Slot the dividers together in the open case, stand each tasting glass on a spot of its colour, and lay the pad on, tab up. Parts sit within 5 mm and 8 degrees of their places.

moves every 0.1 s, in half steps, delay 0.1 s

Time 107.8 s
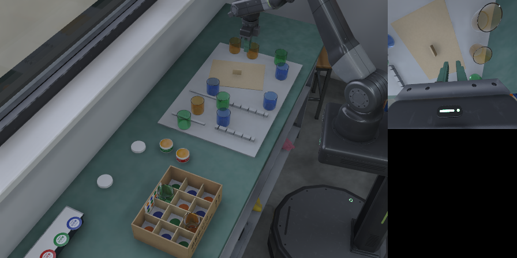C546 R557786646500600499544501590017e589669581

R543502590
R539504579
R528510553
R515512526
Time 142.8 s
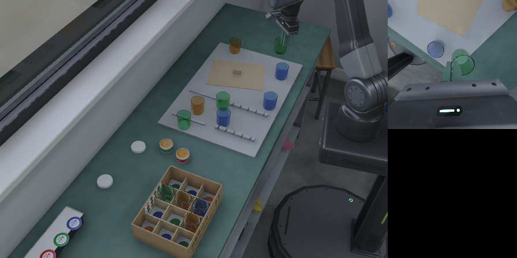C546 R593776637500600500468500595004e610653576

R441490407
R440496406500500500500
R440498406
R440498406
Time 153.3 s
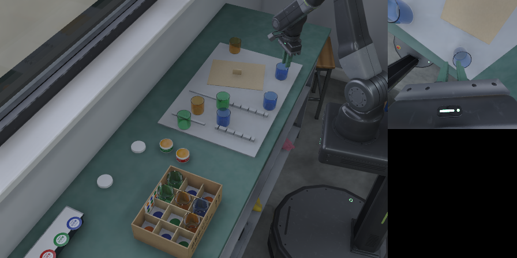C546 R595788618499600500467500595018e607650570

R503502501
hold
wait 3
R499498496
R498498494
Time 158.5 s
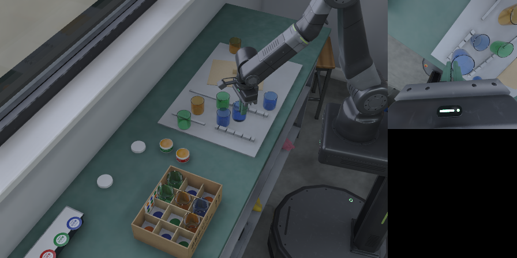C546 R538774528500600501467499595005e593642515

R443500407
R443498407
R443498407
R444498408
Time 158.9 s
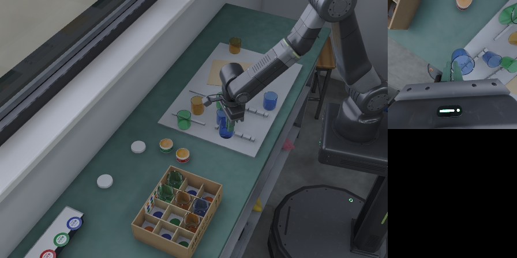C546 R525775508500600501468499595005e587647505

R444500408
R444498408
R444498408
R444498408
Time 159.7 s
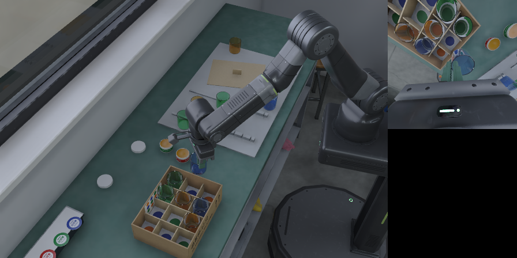C546 R500775468500600501467499595005e573662484

R484508470
R494504490
hold
R503498501
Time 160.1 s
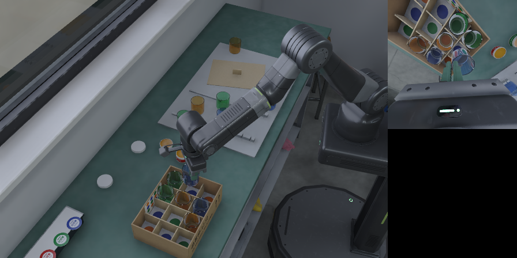C546 R494777460499600502468498595005e570668480

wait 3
R503496503
R504496505
hold
R503498503
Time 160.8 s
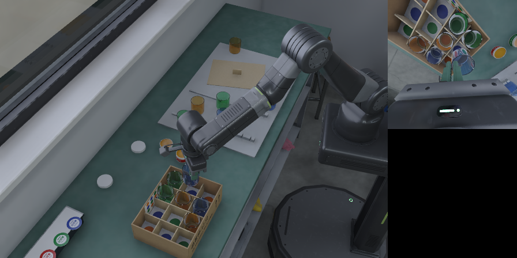C546 R495777460499600502468498595005e570667480

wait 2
R503508501
R503518503
R503534503
R503544501
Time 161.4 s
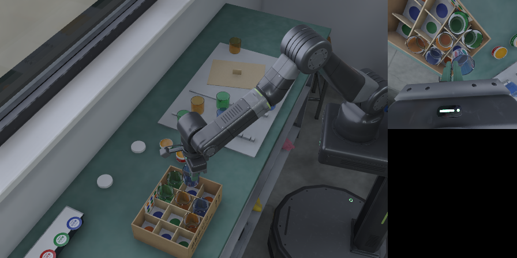C546 R495779460499600502468498595005e569668480

R503552501
R503550501
R503544501
R503536501
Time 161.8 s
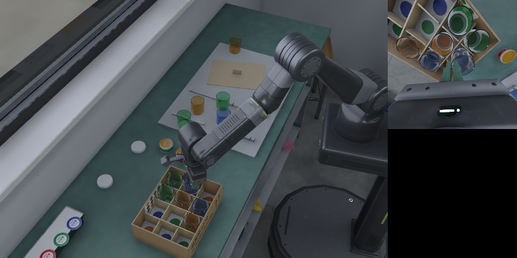C546 R495790460499600502468498595005e565673478

R503526501
R503516501
R501506502
hold
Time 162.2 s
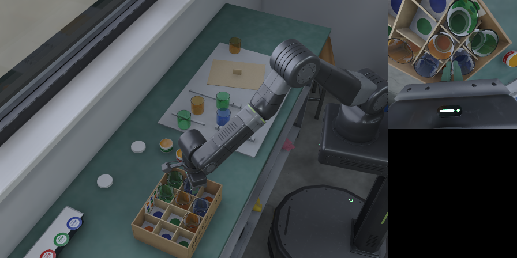C546 R495796460499600502468498595005e563677477

hold
hold
R503498501500500500510
R503498501500500500507
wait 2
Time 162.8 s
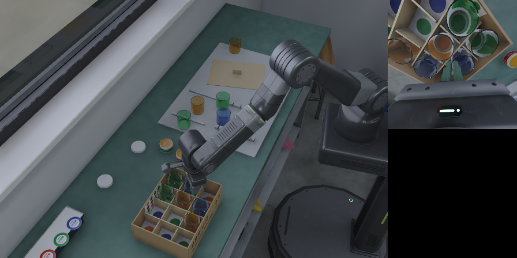C546 R495797460500600502468498595005e563677477

hold
hold
hold
hold
R503484501
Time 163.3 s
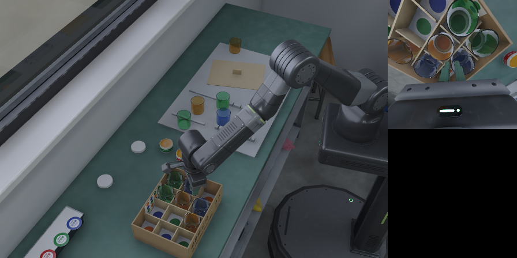C546 R495797460500600502468498595012e563677477

R501470504
R504454509500502500500
R506448519500504500500
R511462543500510500500
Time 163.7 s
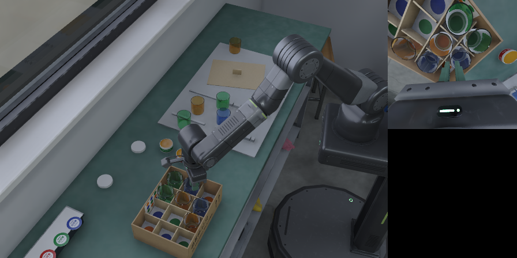C546 R495790461500600502468498595012e565674478

R515484569500514500500
R520496591498518501500
R523498605498522501500
R525496611500524500500
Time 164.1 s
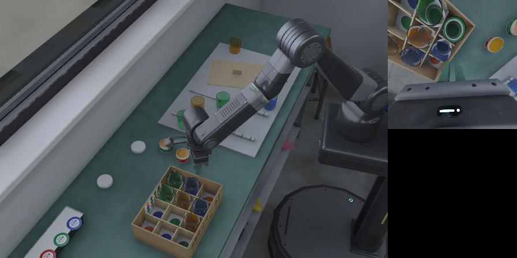C546 R498786477499600501480499598012e567667486

R525498611502524499500
R525498611500524500500
R523498611500522500500
R525498611500522500500
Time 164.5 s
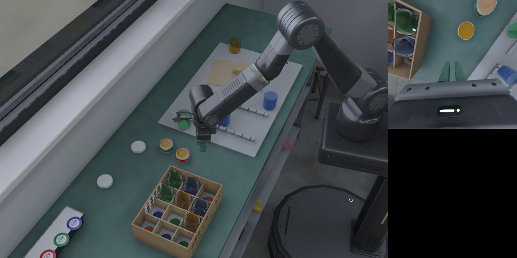C546 R503786501500600501498499600012e568662498

R525498609500524500503
R525498611500524500500
R523500611502522499500
R523498611503522501500
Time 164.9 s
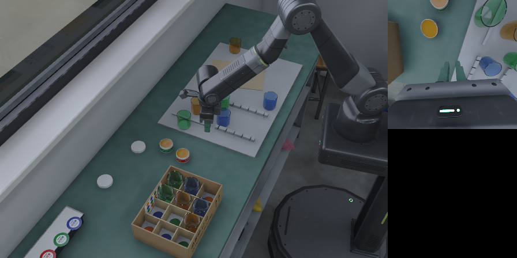C546 R509786525500600500515500599015e569659511

R525498609501524502500
R525498609500524500500
R523498609500524500500
R523498609500522500500
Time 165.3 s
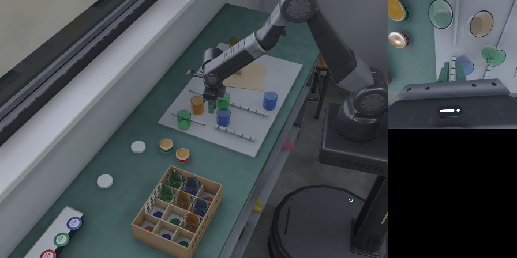C546 R513786549500600500532500595015e570658524

R525498611502522499500
R525500609502524499500
R525500609500524500500
R525498609500524500500
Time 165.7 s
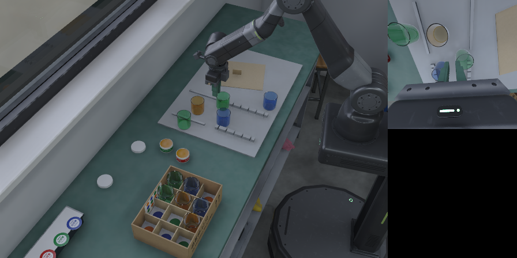C546 R519786573500600500549500587015e571659538

R525498609500524500500
R524498607502522499500
R523498609503522501500
R523500609501524502500
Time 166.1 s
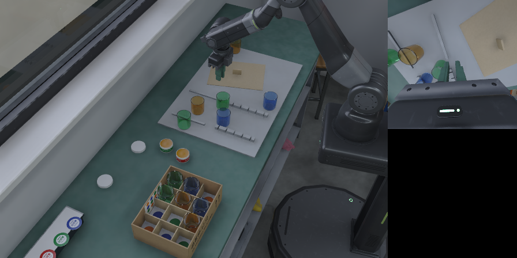C546 R524786597500600500563500578015e573662551

R523498609500524500503
R524498607502522499500
R524498607502522499500
R524500607500524500500
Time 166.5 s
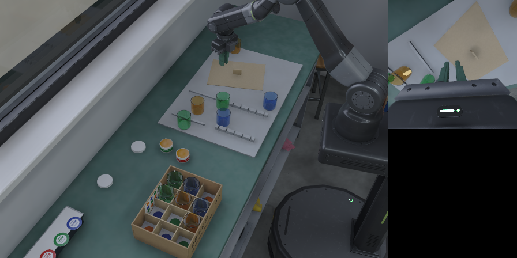C546 R529786621500600500576500565015e575668565

R524500607500524500500
R524498607500522500500
R524498607503522501500
R524498607503524501500
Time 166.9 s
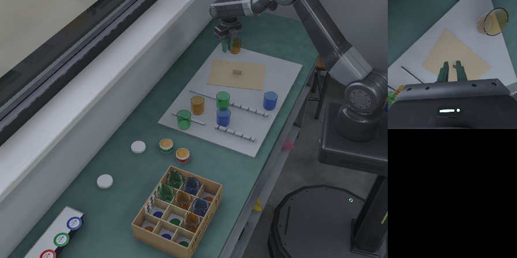C546 R534786645500600499586500551018e577677579

R523498605500524500500
R521500595500520500500
R517504579502516499500
R512508551502512499500
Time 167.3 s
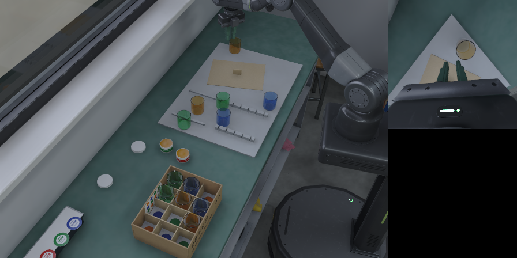C546 R539787668500600499593500536018e579690591

R507514527
R502508510501502502500
hold
hold
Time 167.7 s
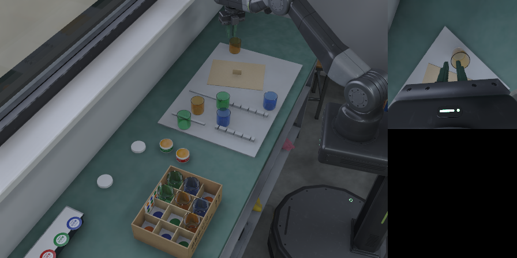C546 R540789674500600500595500532018e580698596

hold
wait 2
R502498495
R500498494
hold
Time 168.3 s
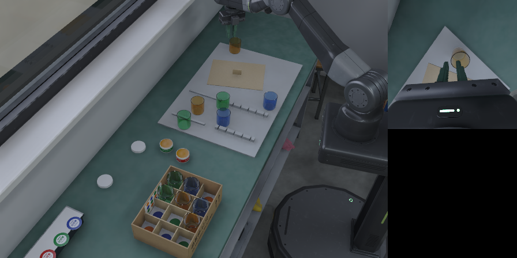C546 R540789673500600500595500532018e580697596

hold
hold
R502506495
R502516495
R500528496
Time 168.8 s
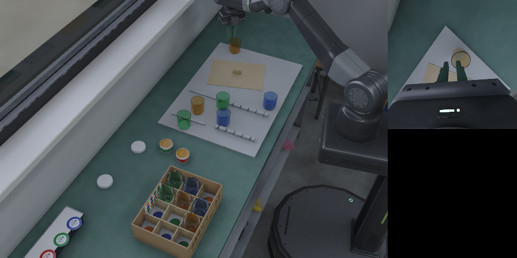C546 R539790673500600500595500532018e580697596

R500534496
R502532495
R501520497
R501508497
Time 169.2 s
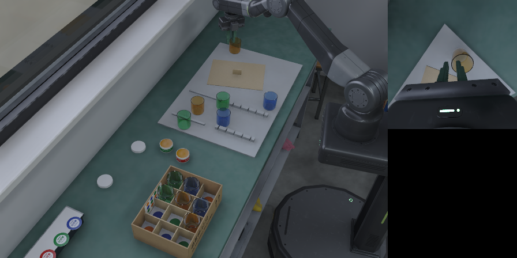C546 R539797672500600500595500532018e579700597

hold
hold
R501498497502500499482
hold
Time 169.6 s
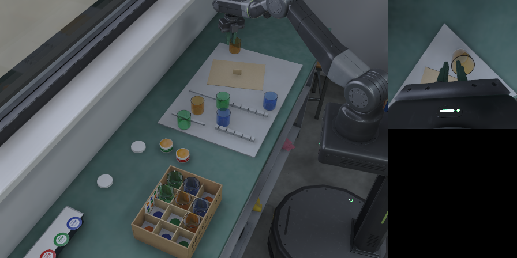C546 R539798672500600500595500532018e579701597

R501496497500500500500
hold
R502498499
hold
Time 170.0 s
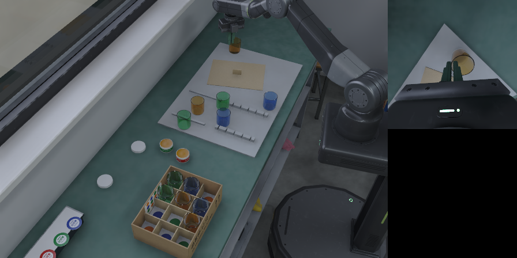C546 R539798672500600500595500532004e578701597

hold
hold
R501486497
R501468497
R502440495
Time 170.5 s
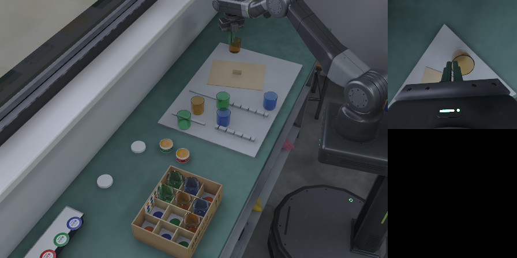C546 R539796672500600500595500532004e579701597

R501420491
R498412473
R493420451
R489442425
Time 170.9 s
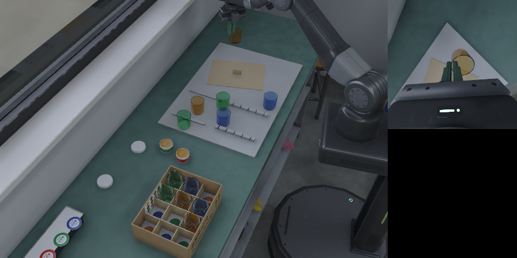C546 R539780669500600500595500532004e580691593

R485468405
R483486393
R482496391
R484498392
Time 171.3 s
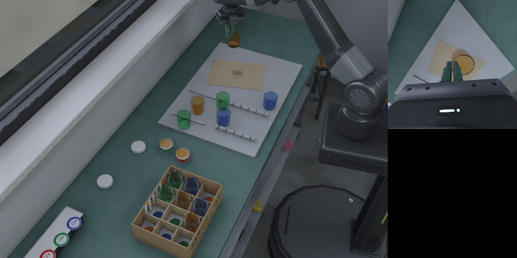C546 R535774648500600500595500532004e581675581

R484498392
R484496392
R483496393
R483498393
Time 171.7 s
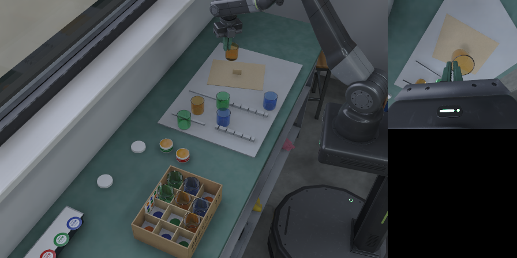C546 R531774625500600500595500532004e580665567

R484498390
R484498390
R483498393
R483498393
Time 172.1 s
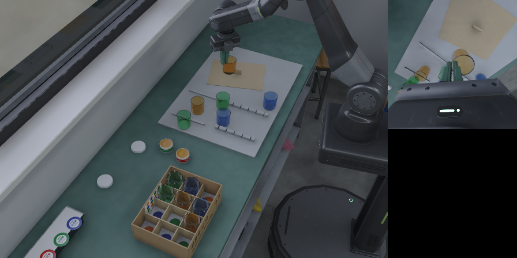C546 R527775602500600500595500532004e580658554

R484498392499500498500
R484496392
R483498393
R483498393
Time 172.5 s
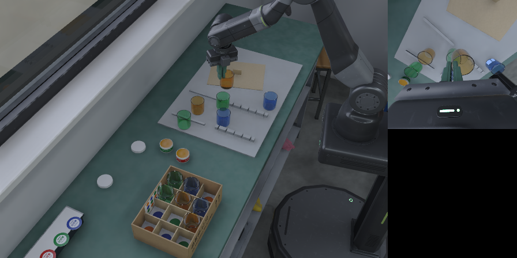C546 R523774578501600501595499532004e579654542

R485498394
R485498394
R483498395
R483498393
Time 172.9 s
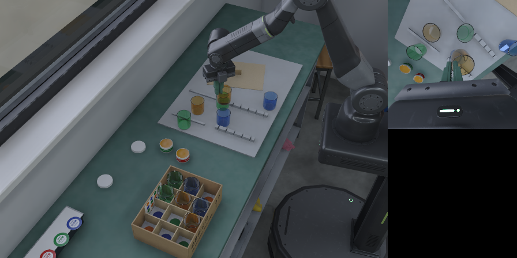C546 R519774555501600501595499532004e579651530

R483498393
R485498394
R485498394
R483500395
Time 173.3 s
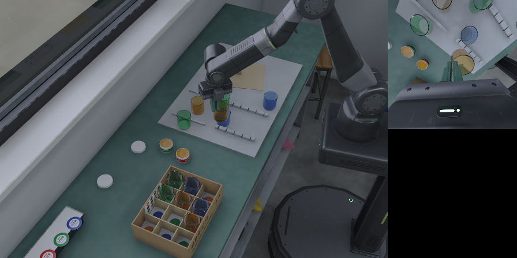C546 R514774532501600501595499532004e579651518

R483500395
R483498395
R485496394
R485498394
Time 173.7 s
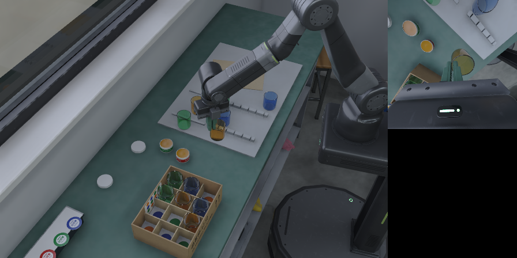C546 R510774508501600501595499532004e578652506

R483498395
R484498396
R484498396
R484498396
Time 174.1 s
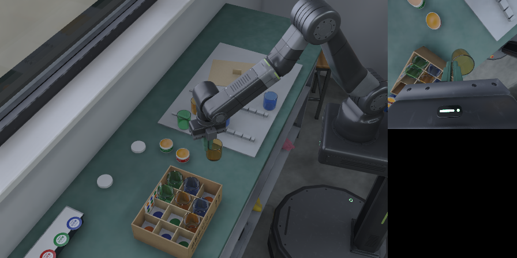C546 R506775485501600501595499532004e576656495

R484498396
R486500402
R489502414
R491506441500500500500
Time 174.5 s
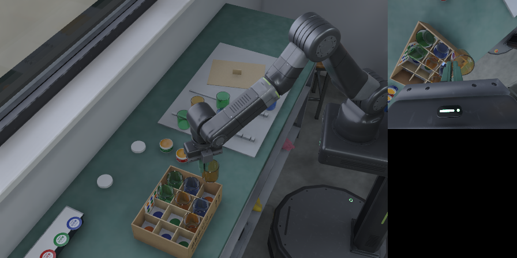C546 R502775463501600501595499532004e575661484

R495508467
R499504487
hold
hold
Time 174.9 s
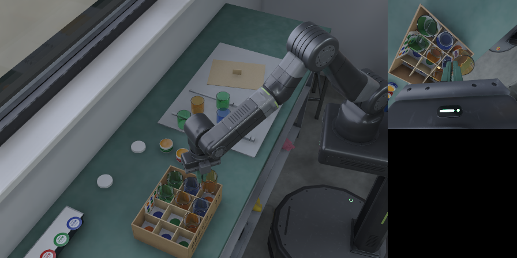C546 R501776456501600501595498532004e573665479

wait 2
R503498503
R504498505
R504498505
hold
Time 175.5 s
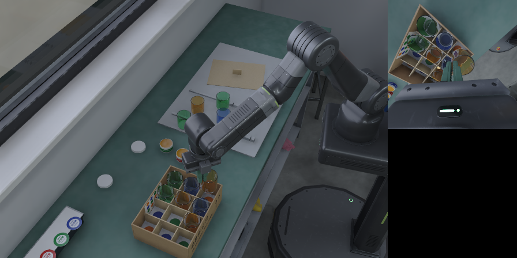C546 R501776457501600501595499532004e573665479

hold
R501508502
R501520502
R503534501
R503544501
